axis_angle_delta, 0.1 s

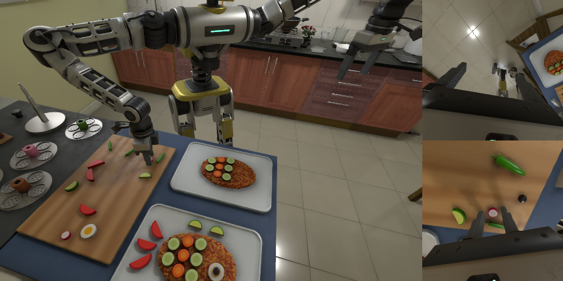R 274 -342 830, 0 0 -100, -95 31 0, 36. L 439 321 1122, 0 0 -100, 0 -100 0, 110. Base. Camera 776 -356 1357, -65 34 -68, 42 90 5

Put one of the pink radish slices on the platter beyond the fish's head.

right position: 0.0 0.0 -0.3; rotation: 0.09 -0.83 0.55 0.1
left position: 0.0 0.0 0.0
base: 0.0 0.0 0.0
